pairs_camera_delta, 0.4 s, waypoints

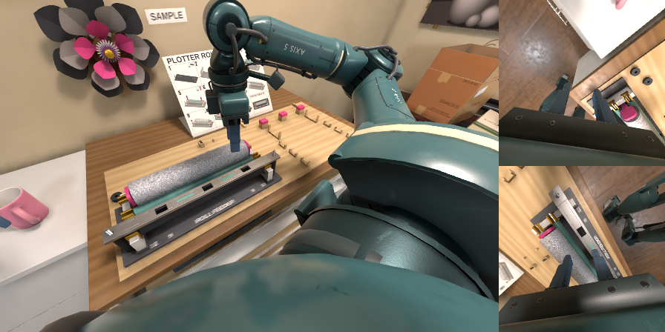R -37 -59 410, -1 70 71, 23 69 -68, 38. L -410 105 269, 1 71 70, 34 -66 67, 41. Base. Head -45 45. Camera 1295, 0 -71 -71

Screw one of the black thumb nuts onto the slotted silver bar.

R: position x=+57 y=-24 z=+24 rotation rx=+0.0 ry=+0.4 rz=-0.4 | L: position x=+20 y=-33 z=+140 rotation rx=+0.5 ry=-2.2 rz=-1.8 | base forward=+0 left=+0 turn_left=+0.0 | head pan=+0.1 tilt=+0.0
